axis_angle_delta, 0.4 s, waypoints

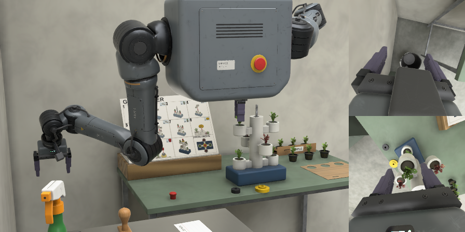R 481 -291 281, 0 0 -100, 95 -32 0, 66. L 448 460 151, 43 0 -90, 0 -100 0, 94. Base. Camera -1157 541 624, 93 -31 -18, -32 -95 -2

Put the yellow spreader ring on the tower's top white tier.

right position: -5.9 2.6 3.7; rotation: -0.24 0.03 0.97 19.7; gripper: 7.2
left position: 0.0 -0.1 0.0
base: 0.0 0.0 0.0
